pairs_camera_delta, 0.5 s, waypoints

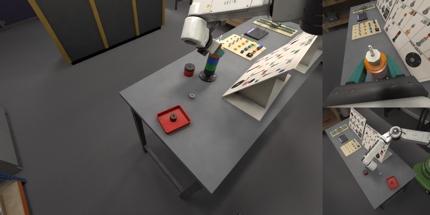R 257 -268 671, 65 -2 76, 58 66 -48, 55. Base. Head -36 54. Camera 546, 0 -59 -81

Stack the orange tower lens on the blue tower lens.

position x=+0 y=+2 z=+3 grip=+17 | base forward=+0 left=+0 turn_left=+0.0 | head pan=+0.1 tilt=+0.0
